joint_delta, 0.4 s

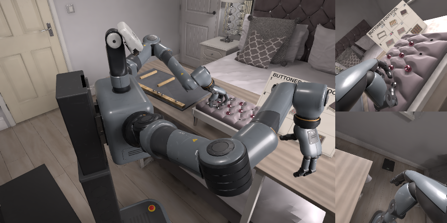R joints 102 100 -90 111 101 -96 120, 514 -393 243, 2 45 -89, 0 -89 -45, 96, tips 17 -13 122, 29 102 125, 6 107 124, -18 107 121. L joints 94 66 -91 131 56 -74 98, 535 68 152, 1 0 -100, -100 -7 -1, 13, tips 17 -26 107, 26 -67 109, 6 -45 64, -14 -43 57. Torso joints 622. Base. Camera -56 -713 767, 31 77 -56, 92 -38 -2

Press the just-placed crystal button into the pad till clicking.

R501501501500500499500500t500500500i501503498m500500500r500500500 L505487488459504523480502t500502500i500499500m500501510r500502509 B500500500
